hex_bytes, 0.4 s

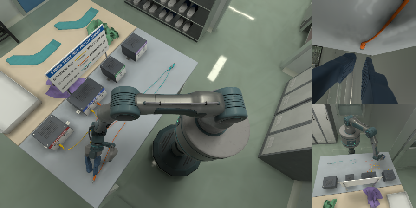R -262 1024 6, -11 50 -86, 96 -19 -23, 17. Base. Camera 1082, 7 92 38, 100 -8 0

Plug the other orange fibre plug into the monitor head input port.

8227EF84C800800800CEF800800800
